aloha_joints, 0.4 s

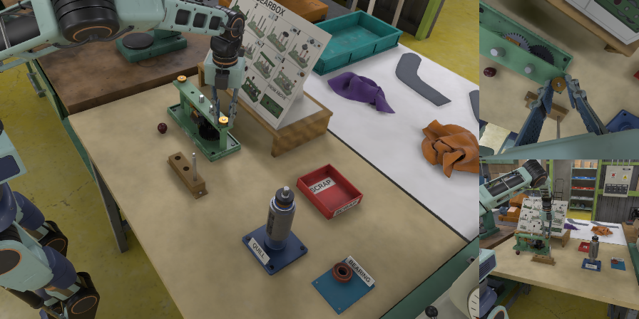R joints -134 -62 -128 76 -50 65 151, 603 -180 140, 0 0 -100, 64 -77 0, 27. Torso joints 442. Base. Camera 65 -837 826, 48 52 -71, 76 -64 5
[-2.338, -1.080, -2.242, 1.332, -0.865, 1.133, 2.640, 0.19, 0.442, 0.000, 0.000, 0.000]

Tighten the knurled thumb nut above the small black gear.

[-2.337, -1.080, -2.241, 1.335, -0.867, 1.132, 2.633, 0.27, 0.442, 0.000, 0.000, 0.000]
